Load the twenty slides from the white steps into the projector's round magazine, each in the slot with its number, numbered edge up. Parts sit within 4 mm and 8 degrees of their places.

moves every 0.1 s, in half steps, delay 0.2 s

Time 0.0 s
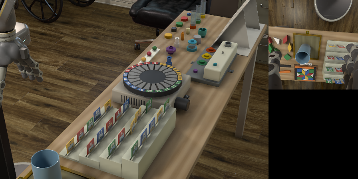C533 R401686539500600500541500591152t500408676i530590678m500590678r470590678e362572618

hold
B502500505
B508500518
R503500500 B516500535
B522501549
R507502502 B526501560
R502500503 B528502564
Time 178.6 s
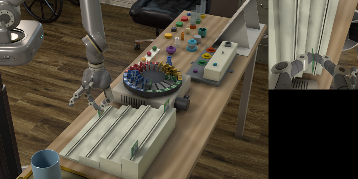C533 R463746605499600500405499533000t500488675i530607670m500509678r470607670e439597657

R583456555501478502500
R582460553501480502500
R585464554501480502500i500497501
R586468556501480502500
R588472557501480502500
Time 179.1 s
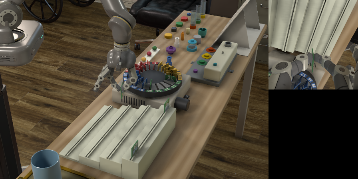C533 R486733619496600500401496513000t500488675i530597675m500509678r470599675e435597669

R588478557501480502500
R588488557501478502500
R585506554501480502500
R576524550503482501500
R553542536503486501500
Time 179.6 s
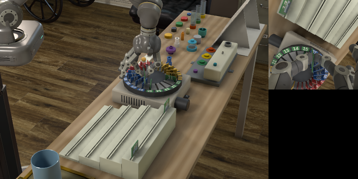C533 R508726634494600499400494495000t500488675i530595676m500509678r470599675e440605674

R528552518502492499500
R511544506
R503526501
R499512498
hold
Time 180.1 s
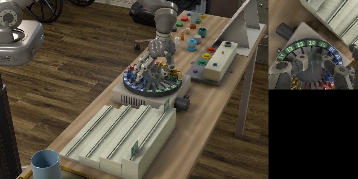C533 R523737644492600499402492482000t500488675i530595676m500509678r470599675e449618675

hold
hold
R498500501500498500500
R499504503498498501500
R499508503
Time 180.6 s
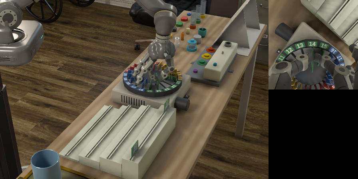C533 R523738644493600499402492482000t500488675i530595676m500509678r470599675e449618675

R500510500
R500510500
R500510500
R500510500
R500510500
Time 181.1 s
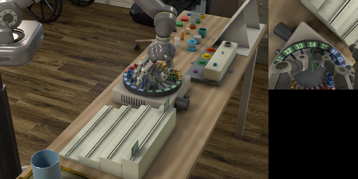C533 R522741644492600498402492482000t500488675i530595676m500509678r470599675e450619676

R500510500
R500510500
R500510500
R498512501
R498508501
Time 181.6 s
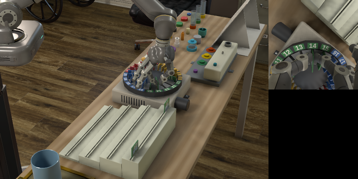C533 R523744644492600498402492482000t500488675i530595676m500509678r470599675e450621676

hold
R500500500
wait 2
Rt500505498m500491496
Rt500501500m500499500
Rt500498500m500501500
Rt500497500m500502500
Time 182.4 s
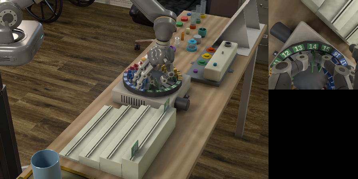C533 R522745644492600498402492482000t500488675i530595676m500509678r470599675e451622676

Rt500497499m500502499
Rt500498500
Ri500504498m500503500r500503498
Ri500515492r500514491
R500498500i500520489r500516490
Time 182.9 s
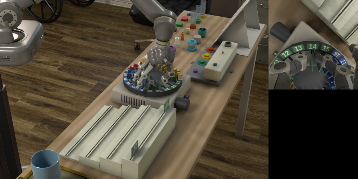C533 R522745644492600498402492482004t500485675i530595676m500512678r470599675e451622676

R502492499t500499500i500519488r500516489
R502484499i500514490r500513490
R499474498i500510492r500510492
R501466482500506500500t500497500i500507494m500502500
R505460456499518498500r500504497
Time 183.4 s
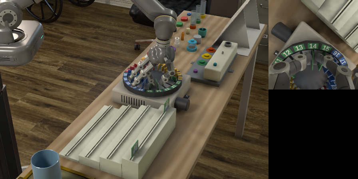C533 R523743644492600498402492482007t500484675i530617663m500514678r470618663e450621676

R507462431500528496500m500502500
R508470418500534496500i500501499
R508478414500536496500
R509486411500536496500
R509492411500536496500
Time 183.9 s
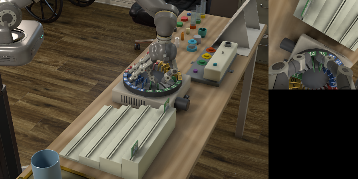C533 R524734631495600499400495501012t500481676i530624657m500516678r470625657e450617670

R508496409500536496500
R508502418498532496500
R504510430498526496500
R505514452498518496500
R501518473499510498500
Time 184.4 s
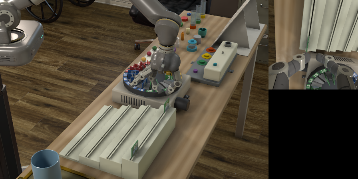C533 R526732606498600500406498535012t500481676i530624657m500516678r470625657e455620657

R500514491
hold
hold
hold
R500510500
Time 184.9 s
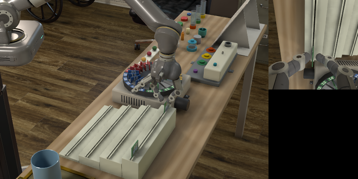C533 R527735599500600500410500543012t500481676i530624657m500516678r470625657e457623653

R500518500
R500522500
R500520500t500503500m500496500
R500512500t500504500m500495500
R500506500t500504500m500495500
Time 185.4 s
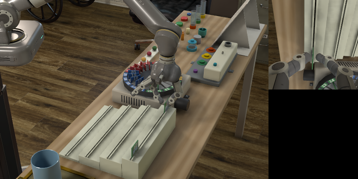C533 R527739599500600500410500543012t500481676i530624657m500516678r470625657e458624653

Rt500504500m500495500
Rt500504500m500495500
R500500500t500504500m500495500
Rt500501500m500497499
R500498500t500505498i500496503m500491496r500497502
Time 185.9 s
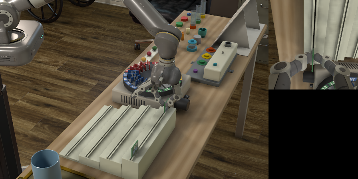C533 R527741599500600500410500543001t500486676i530624657m500510678r470625657e458625653

R501486502t500509496i500493506m500484492r500493506
R501472506500496500500t500510495i500492506m500483491r500493506
R502466523500486500500t500511495i500492506m500482491r500492506
R504468544501474502500i500492506m500483492r500492506
R503476557500466504500i500492505r500492506
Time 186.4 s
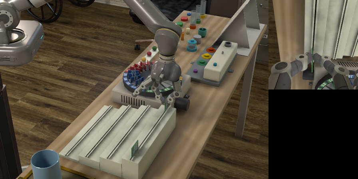C533 R527736600500600500409500541000t500487675i530617663m500508678r470619662e457624653

R505484561500464504500i500492505r500492505
R504490564499464503500i500492505r500492505
R504494564499464503500i500492504r500493504
R505496566502464504500i500493504r500492504
R504498564502464504500i500493504
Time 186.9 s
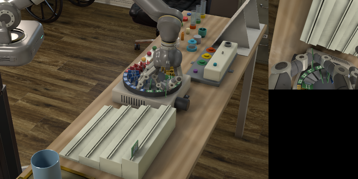C533 R528731617497600499400498509000t500488675i530606670m500508678r470606671e454619661

R506500563500464504500r500494503
R505502566500464504500i500494503r500494503
R504506564501464502500
R505512561501464502500
R504518555499468503500
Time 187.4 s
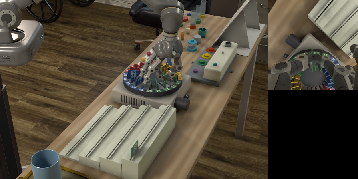C533 R530731633494600498403494477000t500488675i530597675m500508678r470598675e452619669

R504526549501476502500
R501526528501486502500
R500522509
hold
R499502498
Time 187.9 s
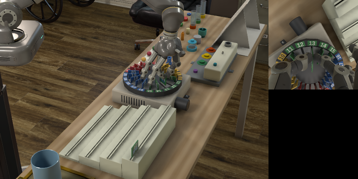C533 R530737647493600496413492452000t500488675i530595676m500508678r470595676e451622674

R499500498
hold
hold
R498502501
R496506502
R498510501
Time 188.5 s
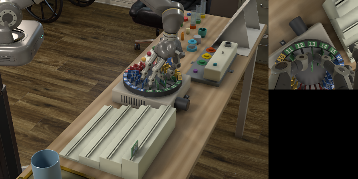C533 R530738646493600496412492452000t500488675i530595676m500508678r470595676e452623674

R500510500
R500510500
R500510500
R500510500
R500510500
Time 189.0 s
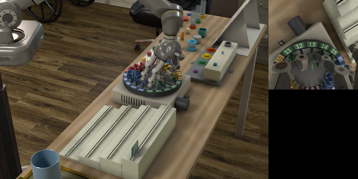C533 R530741647493600496412492453000t500488675i530595676m500508678r470595676e452624674

R500512500
R499512498
R500510500
R500510500499500498500
hold
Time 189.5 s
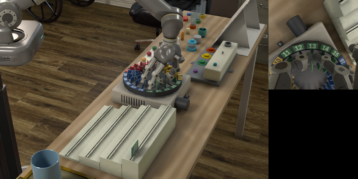C533 R530744647493600496412492452000t500488675i530595676m500508678r470595676e453626675

R498502501
hold
hold
Rt500508497m500486494
Rt500503499m500495498
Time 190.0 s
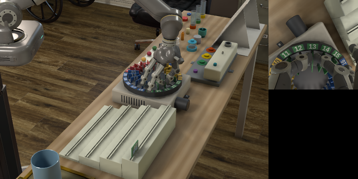C533 R530745647494600496412493452000t500488675i530595676m500508678r470595676e453626675

Rt500499500m500501500
Rt500498500m500502500
Rt500497500m500503500
hold
Rt500498500
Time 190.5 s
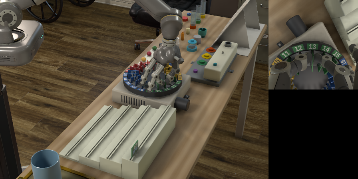C533 R530745647494600496412493453002t500486675i530595676m500511678r470595676e453626675

Rt500499500i500513493m500502500r500514493
Ri500520489m500502500r500517491
R500496500r500521487
R502490499i500514490r500517488
R502482499i500512491r500510492
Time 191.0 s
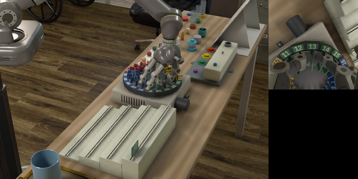C533 R530745647494600496412492453006t500484676i530609669m500513678r470608670e453626675

R498476496t500498501i500510492m500503500r500507494
R491472475500502500500r500505496
R484472448502506499500t500498500r500505496
R477476423502514499500m500501500r500503497
R472478407499522498500
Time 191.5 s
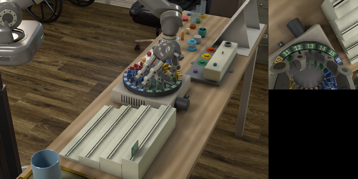C533 R529739643494600496412493454010t500483676i530624658m500516678r470622659e452623674

R469484400499526498500r500502498
R469486400502526499500r500504496
R468488398500526500500
R469490400499524498500
R468492403499524498500
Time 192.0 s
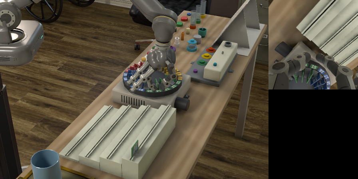C533 R521734617495600498404494474012t500482676i530624657m500517678r470622660e452616664

R469492400499526498500
R469494400499526498500
R469494400499524498500
R469494400499524498500
R469496400501526497500
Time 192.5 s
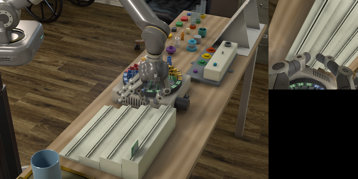C533 R513732592496600499400496496012t500482676i530624657m500517678r470622660e453615651

R469498400501526497500
R469498400499524498500
R469500400499524498500
R470502402499526498500
R470504402499526498500
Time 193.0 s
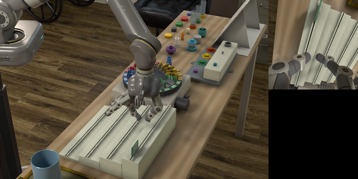C533 R504731561498600500403498522012t500482676i530624657m500517678r470622660e454617635

R471506408499522498500
R474508422498516496500
R482510438499510498500
R489512461499506498500
R494514481
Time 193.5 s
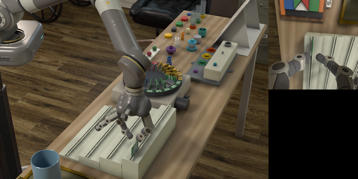C533 R496733536500600500409500542012t500482676i530624657m500517678r470622660e454624617

R498510495
hold
hold
R498508501
R498518501500498500500
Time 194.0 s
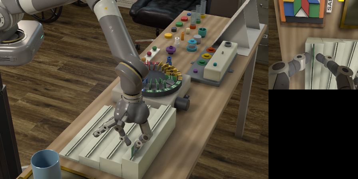C533 R495735532500600500410500543012t500482676i530624657m500517678r470622660e454627612

R501522502
R500520500t500504500m500495500r500503497
R500514500m500494500
R500506500t500504500
Rt500505500m500494499
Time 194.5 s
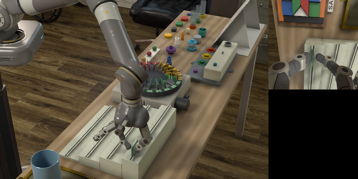C533 R495740532500600500409500542010t500482676i530624657m500516678r470622660e454629612

Rm500495499
Rt500499500m500499500
Rt500503498i500498502m500493497r500503498
Rt500507496i500493506m500486493r500499501
R501488502t500511495i500493506m500483491r500494505
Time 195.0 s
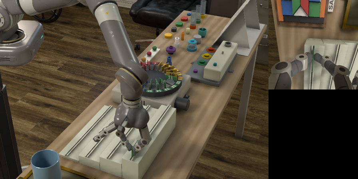C533 R495741532500600500409500542001t500486676i530624657m500510679r470621660e455629612

R501476506i500492506m500484492r500492506
R508470529500496500500i500492506r500491507
R520470555499490503500i500492506r500493505
R530472579499480503500i500492505r500492505
R535478594499472503500i500492505r500494504
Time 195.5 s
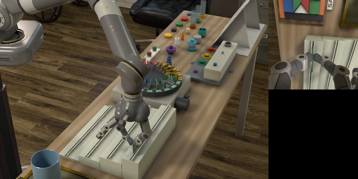C533 R496736535501600500409500541000t500488675i530615665m500508677r470614666e454626615

R534480598499468503500i500492505m500485493r500494504e497466563
R533484599501468502500i500492505r500494503
R535486600502468504500i500493504r500496502
R536488602500468504500
R536490602499468503500r500496502
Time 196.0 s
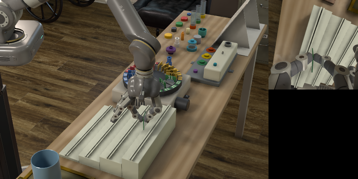C533 R506730563499600499401499514000t500488675i530602673m500508677r470603673e454617632

R535490600501468502500
R535492600502468504500i500498501
R537494599501468502500r500497501
R536496602501470502500
R534496603501470502500
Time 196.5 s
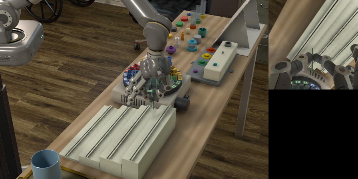C533 R516727591496600498402496482000t500488675i530598675m500508677r470599675e452613649

R535496600501468502500r500498501
R537498599501468502500
R535502600499468503500
R535504600499468503500
R536506602501468502500
